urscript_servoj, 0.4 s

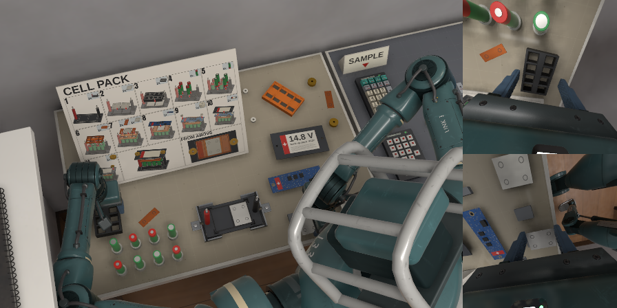R joints 85 27 -122 129 -116 67 -149, 260 -90 844, -1 0 -100, -98 21 1, 55. L joints 62 52 -75 77 74 -79 9, 509 360 847, 0 1 -100, 26 96 1, 78. Torso joints 436. Base. Camera -48 318 2144, 38 -21 -90, -46 -89 2
servoj([1.4884, 0.4683, -2.1280, 2.2516, -2.0224, 1.1710, -2.6034]) # right
rq_move(127) # right
servoj([1.0802, 0.9055, -1.3089, 1.3455, 1.2992, -1.3864, 0.1596]) # left
rq_move(74) # left
set_torso([0.436])
set_base([0.000, 0.000, 0.0000])

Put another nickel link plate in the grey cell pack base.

servoj([1.4612, 0.1620, -1.9710, 2.0588, -1.8685, 1.2550, -2.5369]) # right
rq_move(150) # right
set_base([0.000, 0.000, -0.0002])
